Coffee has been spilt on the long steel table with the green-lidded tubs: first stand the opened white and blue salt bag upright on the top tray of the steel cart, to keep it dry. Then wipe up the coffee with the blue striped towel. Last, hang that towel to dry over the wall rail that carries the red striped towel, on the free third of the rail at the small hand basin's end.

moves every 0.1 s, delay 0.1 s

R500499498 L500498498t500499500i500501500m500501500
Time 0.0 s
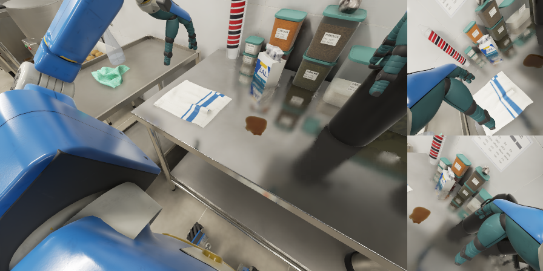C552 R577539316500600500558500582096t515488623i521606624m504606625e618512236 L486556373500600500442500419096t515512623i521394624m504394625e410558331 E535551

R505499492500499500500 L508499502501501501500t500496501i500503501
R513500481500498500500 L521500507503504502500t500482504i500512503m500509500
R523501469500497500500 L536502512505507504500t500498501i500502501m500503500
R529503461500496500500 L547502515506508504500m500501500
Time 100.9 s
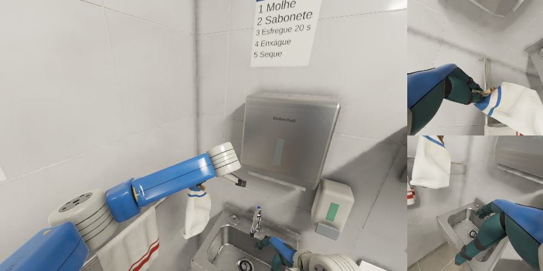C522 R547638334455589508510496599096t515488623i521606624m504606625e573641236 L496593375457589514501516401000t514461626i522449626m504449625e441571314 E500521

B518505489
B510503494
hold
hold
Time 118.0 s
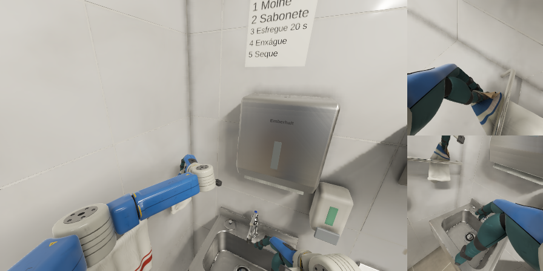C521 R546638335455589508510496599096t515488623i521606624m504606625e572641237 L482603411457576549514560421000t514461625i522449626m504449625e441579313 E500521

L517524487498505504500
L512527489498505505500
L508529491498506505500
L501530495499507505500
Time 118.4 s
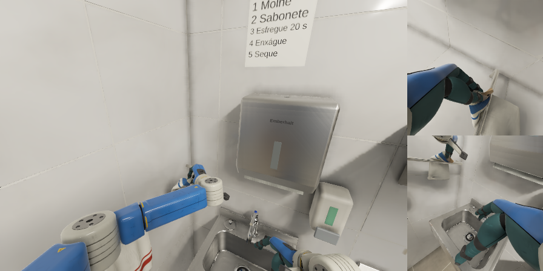C521 R546638335455589508510496599096t515488623i521606624m504606625e572641237 L489613406455574550505558419000t514461625i522449626m504449625e443584312 E500521

L496530497499507504500e494510496
L491526500499506504500
L490520501499506503500
L493511501
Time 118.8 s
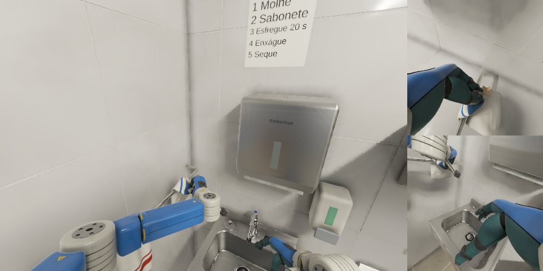C521 R546638335455589508510496599096t515488623i521606624m504606625e572641237 L489625405455572553494557418000t514461625i522449626m504449625e441589310 E500521

L497503499500502501500
hold
hold
hold
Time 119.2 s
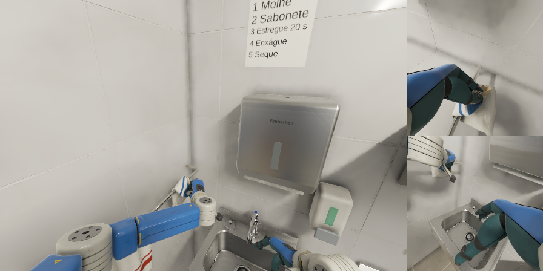C521 R546638335455589508510496599096t515488623i521606624m504606625e572641237 L487628406456571554490556418000t514461625i522449626m504449625e439590310 E500521

hold
hold
hold
hold
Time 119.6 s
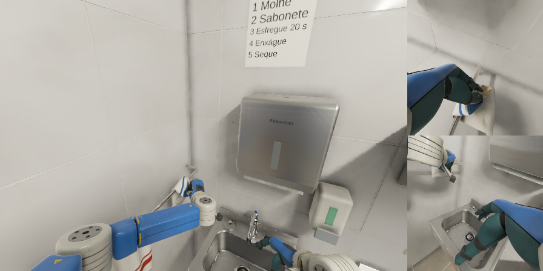C521 R546638335455589508510496599096t515488623i521606624m504606625e572641237 L487628406456571554490556418000t514461625i522449626m504449625e439590310 E500521

hold
hold
hold
hold
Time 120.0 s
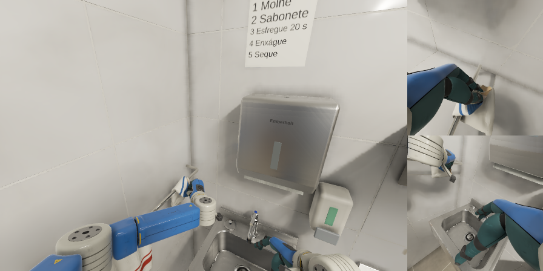C521 R546638335455589508510496599096t515488623i521606624m504606625e572641237 L487628406456571554490556418000t514461625i522449626m504449625e439590310 E500521

L501502498
L502506498
L503509497
L502508497
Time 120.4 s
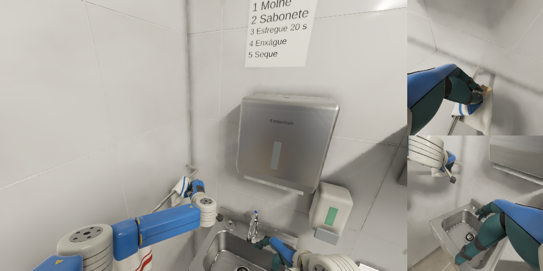C521 R546638335455589508510496599096t515488623i521606624m504606625e572641237 L488630406456571554490556418000t514461625i522449626m504449625e440591310 E500521

L501505498
hold
hold
hold
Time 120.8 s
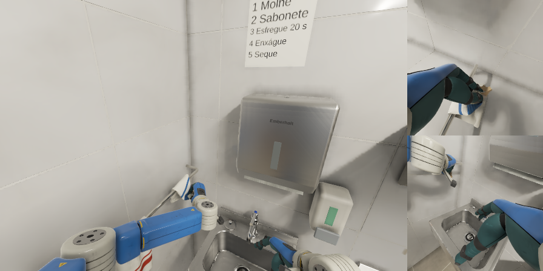C521 R546638335455589508510496599096t515488623i521606624m504606625e572641237 L489632405456571554490556418000t514461625i522449626m504449625e441592309 E500521

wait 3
Lt505463482i496524488m501510494
Lt504477489i497512494m500502497
Lt502501497i499493499m500488500
Lt501517499i500483500m500480500
Lt502521500i500480499m500481500
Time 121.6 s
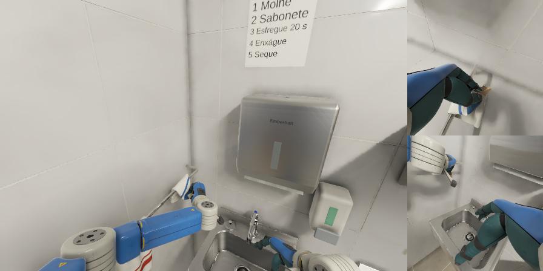C521 R546638335455589508510496599096t515488623i521606624m504606625e572641237 L489632405456571554490556418002t514460623i521444626m504442625e441592309 E500521

Lm500489501
Lt500507500i500494499
Lt500501500i500499500
hold
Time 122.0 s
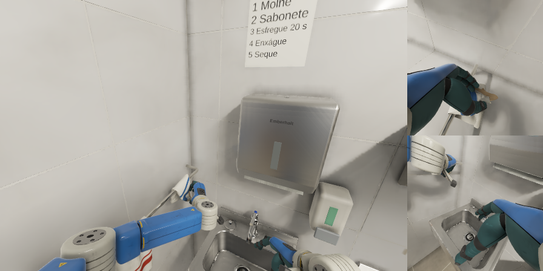C521 R546638335455589508510496599096t515488623i521606624m504606625e572641237 L489632405456571554490556418037t515480624i521427625m504427626e441592309 E500521

hold
hold
hold
hold
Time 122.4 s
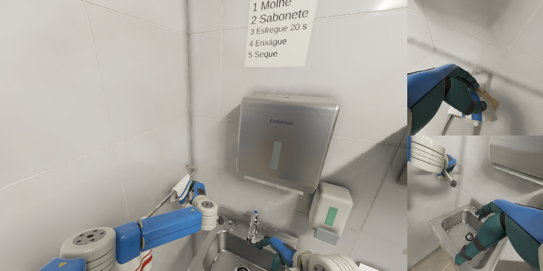C521 R546638335455589508510496599096t515488623i521606624m504606625e572641237 L489632405456571554490556418037t515479624i521427625m504427626e441592309 E500521

hold
hold
hold
hold
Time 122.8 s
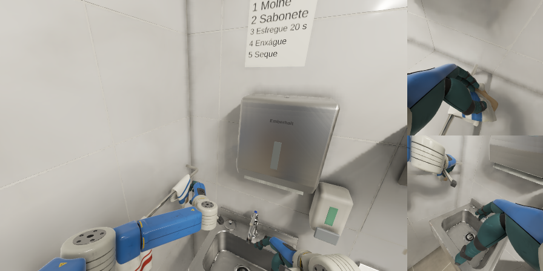C521 R546638335455589508510496599096t515488623i521606624m504606625e572641237 L489632405456571554490556418037t515479624i521427625m504427626e441592309 E500521

hold
hold
hold
hold
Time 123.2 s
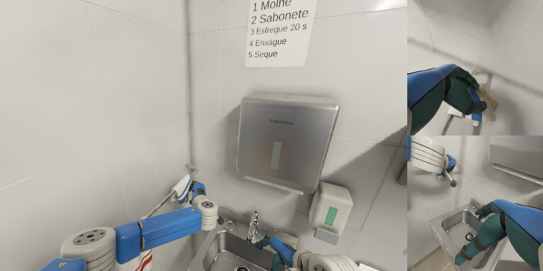C521 R546638335455589508510496599096t515488623i521606624m504606625e572641237 L489632405456571554490556418037t515479624i521427625m504427626e441592309 E500521

hold
hold
hold
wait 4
L507490490t500512500i500488500m500488499
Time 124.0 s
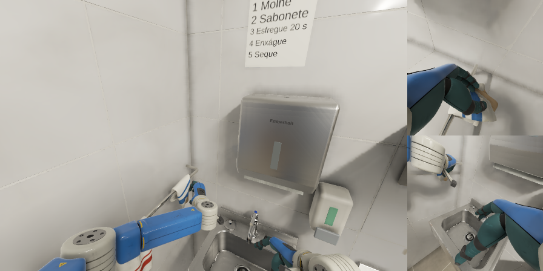C521 R546638335455589508510496599096t515488623i521606624m504606625e572641237 L489632405456571554490556418037t515479624i521427625m504427626e441592309 E500521

L515480482t500513500i500487500
L520471475m500490500
L519467472e500489505
L516464470m500499500
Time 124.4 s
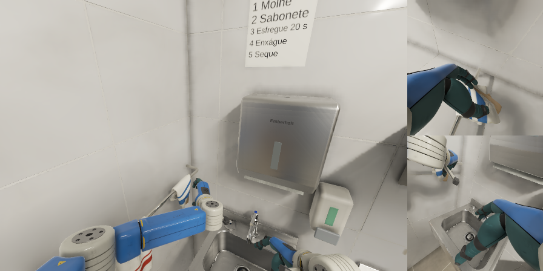C522 R546638335455589508510496599096t515488623i521606624m504606625e572641237 L494626400456571555489556418060t515490624i521415625m504416625e441591309 E500521

L512463470499499500500
L509463470
L507462470
L506462470e497486504
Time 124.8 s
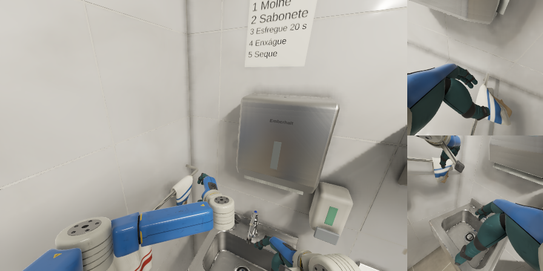C521 R546638335455589508510496599096t515488623i521606624m504606625e572641237 L499612388456572554490556417062t515492624i521414625m504415625e439586311 E500521

L506464470e499487504
L506468474e501487504
L504476480
L502485489
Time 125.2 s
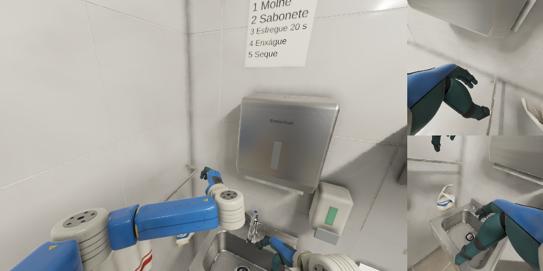C521 R546638335455589508510496599096t515488623i521606624m504606625e572641237 L502598377456572554490556417062t515492624i521414625m504415625e439581313 E500521

hold
L499498499500500500500
hold
L498499499
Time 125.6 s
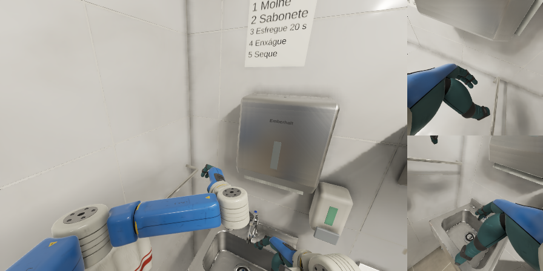C521 R546638335455589508510496599096t515488623i521606624m504606625e572641237 L503595374455572554490555417062t515492624i521414625m504415625e439580313 E500521

hold
hold
hold
E502513
E507540
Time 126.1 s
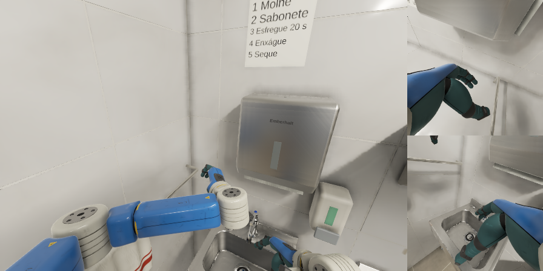C522 R546638335455589508510496599096t515488623i521606624m504606625e572641237 L503595374456572554490556417062t515492624i521414625m504415625e439580313 E500521

E512575
E517605
E519621
E519620
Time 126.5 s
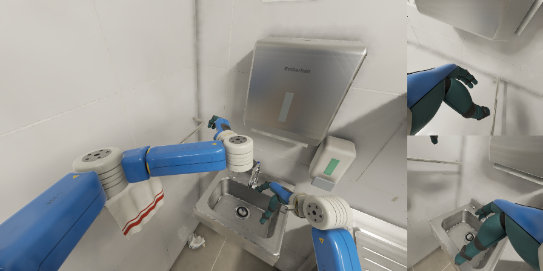C540 R552631334456589510516496599096t515488623i521606624m504606625e573634235 L511588376459572556485556418062t515492624i521414625m504415625e444572318 E503539

E516601
E511569
hold
hold
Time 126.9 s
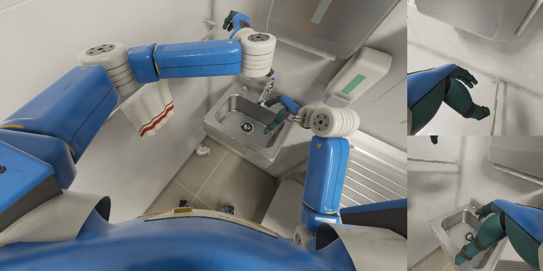C563 R559623336456589513522496597096t515488623i521606624m504606625e573626236 L521580380462572559480555419062t515492624i521414625m504415625e450565328 E507563

hold
hold
hold
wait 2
B495502497
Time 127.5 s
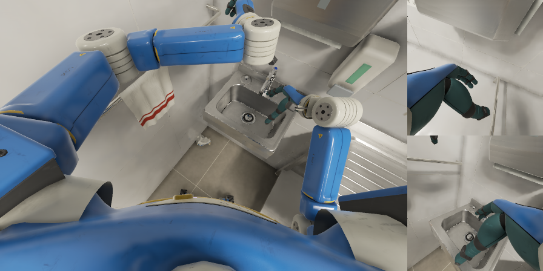C565 R560622336456589514523496597096t515488623i521606624m504606625e573626236 L522580381463572559479556419062t515492624i521414625m504415625e451564328 E507564

B485506491
B472511484
B459516477
B450520472
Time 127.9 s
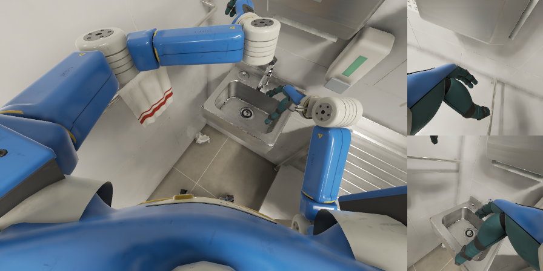C566 R559623335456589513523497597096t515488623i521606624m504606625e572626236 L521581380462572558479555419062t515492624i521414625m504415625e449564327 E507564

B445522468
B445522468
B447521469
B454518473
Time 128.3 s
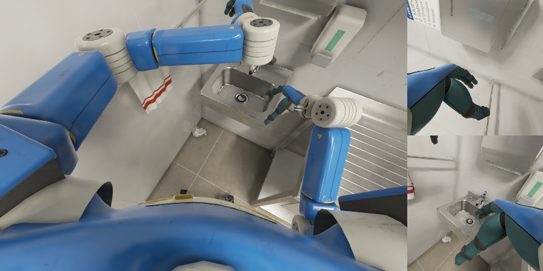C565 R559622337457589514523496597096t515488623i521606624m504606625e574626241 L521579381463571559480556420062t515492624i521414625m504415625e450564332 E507564

B463515478
B475510486
hold
hold
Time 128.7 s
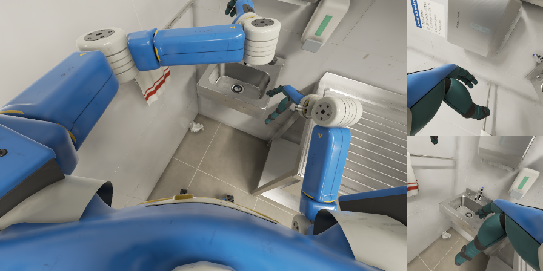C565 R560622337457589514523496597096t515488623i521606624m504606625e574626239 L522579382463572559480556420062t515492624i521414625m504415625e452564331 E507564

hold
hold
hold
hold
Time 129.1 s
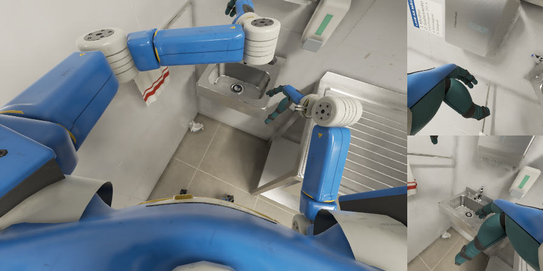C565 R560623336456589513523497597096t515488623i521606624m504606625e572626235 L522580381463572559479555419062t515492624i521414625m504415625e450564327 E507564

hold
hold
hold
hold
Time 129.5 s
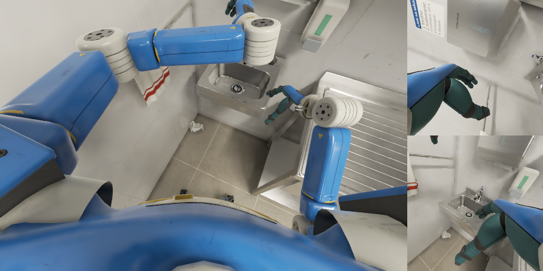C565 R560622336457589514523496597096t515488623i521606624m504606625e573626237 L522579381463572559479556420062t515492624i521414625m504415625e451564329 E507564

hold
hold
Le503517495
Le506536488
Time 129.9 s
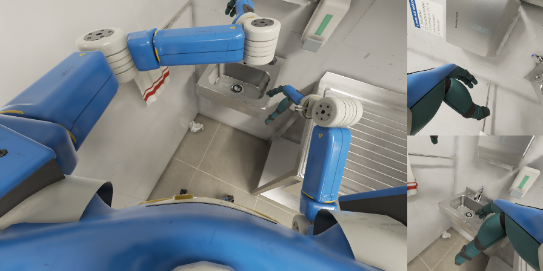C565 R560622336456589514523496597096t515488623i521606624m504606625e573626236 L522580381463572559479556419062t515492624i521414625m504415625e451564328 E507564

Le511548481
Le515549477
Le518546474
Le522544471
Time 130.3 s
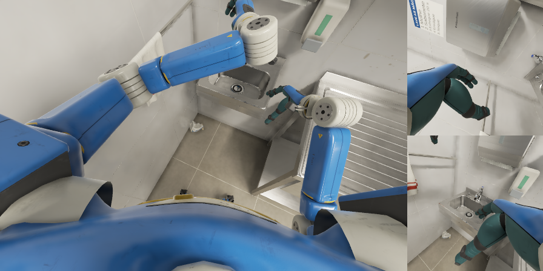C565 R560623336457589514523496597096t515488623i521606624m504606625e573626236 L522580381463572558480555419062t515492624i521414625m504415625e454580322 E507564

Le525540468
Le528536466
Le531531463
L498499499e525521471
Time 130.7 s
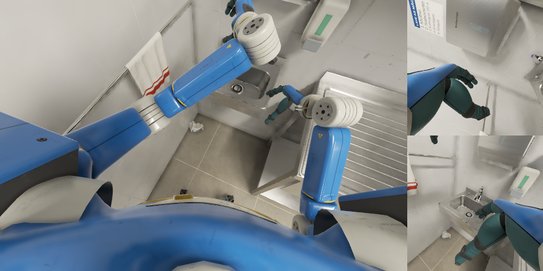C565 R560622336456589514523496597096t515488623i521606624m504606625e573626236 L522579381463572559479555419062t515492624i521414625m504415625e464596310 E507564

Le513510485
hold
hold
hold
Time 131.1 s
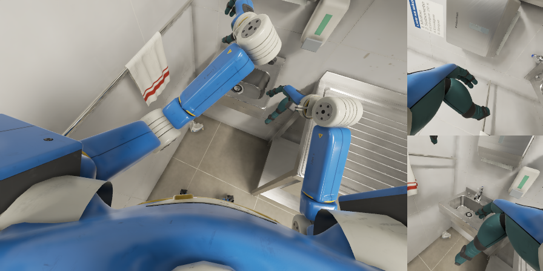C565 R560622336456589514523496597096t515488623i521606624m504606625e573626236 L522579381463572559479555419062t515492624i521414625m504415625e470602302 E507564

R498497502505501500500e505499493 L495512499498502499500e486501504
R499494504511503501500e510498484 L491526498496503498500e472503507
R499492506516504502500e514497477 L486538498494504497500e460503508
R498490506518504503500e516495474 L484542497493505496500e457503507
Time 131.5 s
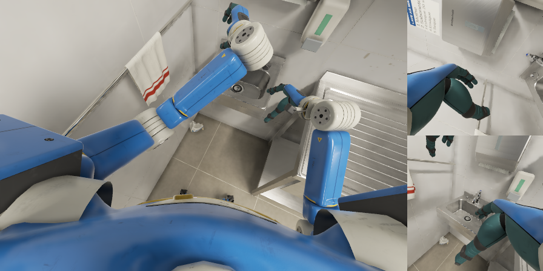C565 R560621338456587523525488596096t515488623i521606624m504606625e574626233 L520587381465574557478553418062t515492624i521414625m504415625e465603303 E507564

R498488505520504503500e511495473 L482545495492506496500e461508497
R499487504520505503500e498498474 L482545493492505495500e468515486
R500485501520506503500e487501475 L482545490493505495500e472519479
R501482498520506502500e482501476 L482544487494504495500e473519477
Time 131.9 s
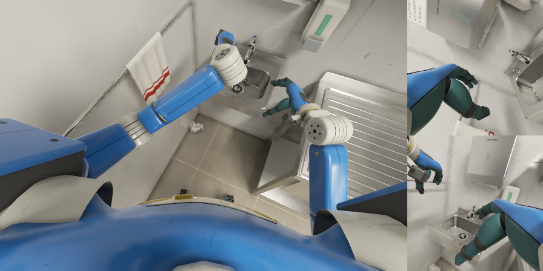C565 R560617342455576547532464588096t515488623i521606624m504606625e578624223 L514605379474582551475546415062t515492624i521414625m504415625e450606302 E507564

R502480495521505502500e483500476 L481544485494504494500
R502480492521505502500e486498476 L480542483494504494500
R503479490520506502500e492496475 L479541481494503494500
R503478487520506502500e493495476 L479540479494503494500
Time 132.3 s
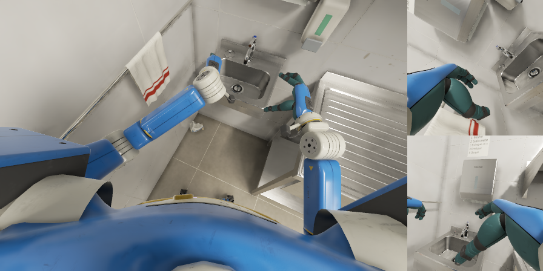C565 R561609341458558570539442572096t515488623i521606624m504606625e572624213 L507623373483587546473540413062t515492624i521414625m504415625e439613293 E507564

R504477484520506503500 L479538476495502493500
R505477481520506503500 L478537474496502493500
R505476478520506502500 L477534472496501493500
R505475476520506502500 L476533470496500493500
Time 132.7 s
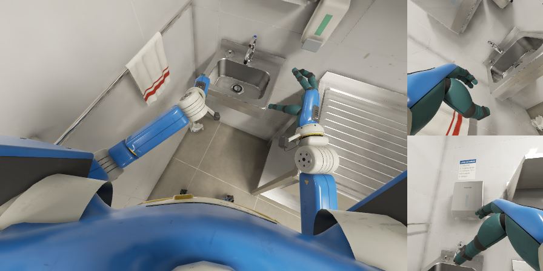C565 R564599335463536586547427550096t515488623i521606624m504606625e569622203 L499639364492591540474537411062t515492624i521414625m504415625e428618280 E507564

R506475473520507502500 L476530468497500493500
R506475470520507503500 L475529467497500493500
R506476468519507502500e497489478 L475526466497499494500e474497462
R507476466519507502500e500488478 L476523466498498494500e476496463
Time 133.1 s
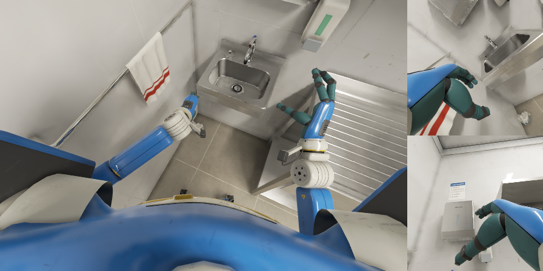C565 R566589325471510595552418525096t515488623i521606624m504606625e566618194 L490652351501594535477535409062t515492624i521414625m504415625e417620264 E507564

R507477463520508502500e499488479 L480518470499498495500e481495467
R507478461520508502500e495488480 L486512477499499496500e488496474
R507479460519508502500e492488480 L492505487
R506481461517507502500e491489482
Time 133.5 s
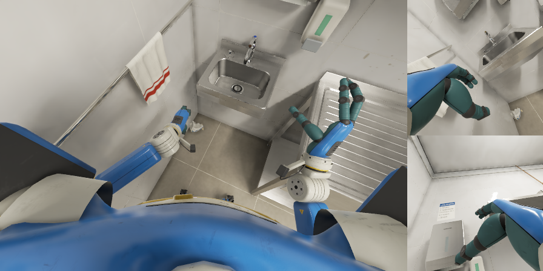C565 R570579310482484597555417497096t515488623i521606624m504606625e565613186 L483659341507594534481534408062t515492624i521414625m504415625e409619251 E507564

R505485468514506502500e492491486
R504489477511504501500e493494491
R502493488e496497496 L500499500
R501497495
